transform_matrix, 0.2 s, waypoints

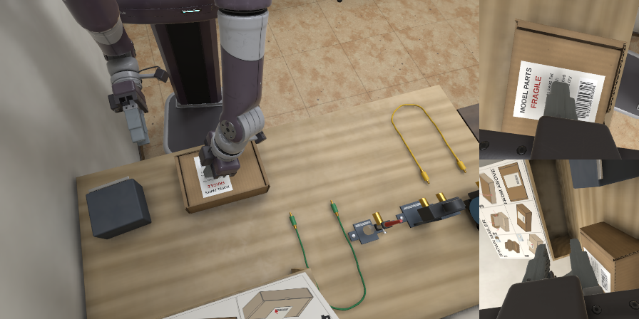R 450 -62 160, 95 21 -25, -24 -4 -97, 28. L 520 93 94, 8 -34 -94, -98 -21 -1, 0. Base. Camera 741 140 729, -37 4 -93, 7 100 2
right matrix: 0.211 -0.244 0.947 0.450 -0.977 -0.043 0.207 -0.062 -0.010 -0.969 -0.248 0.160; gripper: 0.028
left matrix: 0.197 -0.977 0.082 0.520 -0.917 -0.214 -0.336 0.093 0.346 -0.009 -0.938 0.094; gripper: 0.000
base: 0.000 0.000 0.000

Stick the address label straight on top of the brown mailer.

right matrix: 0.205 -0.236 0.950 0.452 -0.979 -0.046 0.199 -0.079 -0.003 -0.971 -0.240 0.169
left matrix: 0.196 -0.977 0.078 0.514 -0.917 -0.211 -0.337 0.091 0.346 -0.005 -0.938 0.088
